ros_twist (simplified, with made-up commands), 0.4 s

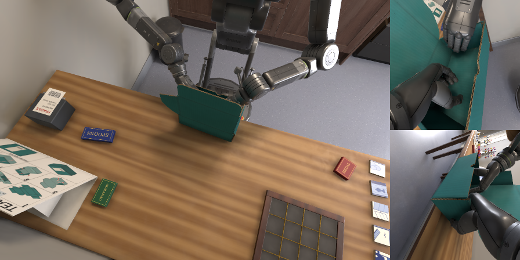R 438 -112 845, 59 -10 -80, 16 99 -1, 5, tips 14 38 122, 20 57 124, 4 59 124, -13 60 121, -27 60 109. L 442 34 837, 0 0 -100, -56 83 0, 35, tips 15 -20 124, 20 -69 125, 4 -71 125, -13 -73 122, -27 -75 109. Base. Camera 852 40 1590, -40 -10 -91, -28 96 1

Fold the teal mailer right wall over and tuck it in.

right_twist: {linear: {x: 0.004, y: 0.001, z: -0.042}, angular: {x: -0.03, y: -0.16, z: -0.01}}
right_gripper: {position: 0.000}
right_thumb: {thumb_x: 0.000, thumb_y: -0.005, thumb_z: 0.002}
right_index: {index_x: 0.000, index_y: 0.001, index_z: 0.002}
right_middle: {middle_x: 0.000, middle_y: 0.000, middle_z: 0.000}
right_ring: {ring_x: 0.000, ring_y: -0.003, ring_z: 0.000}
right_little: {little_x: 0.000, little_y: 0.000, little_z: 0.000}
left_twist: {linear: {x: -0.001, y: 0.000, z: 0.001}, angular: {x: 0.00, y: 0.00, z: 0.00}}
left_gripper: {position: 0.020}
left_thumb: {thumb_x: 0.000, thumb_y: 0.000, thumb_z: 0.000}
left_index: {index_x: 0.000, index_y: 0.000, index_z: 0.000}
left_middle: {middle_x: 0.000, middle_y: 0.000, middle_z: 0.000}
left_ring: {ring_x: 0.000, ring_y: 0.000, ring_z: 0.000}
left_little: {little_x: 0.000, little_y: 0.000, little_z: 0.000}
cmd_vel: {linear: {x: 0.000, y: 0.000}, angular: {z: 0.000}}
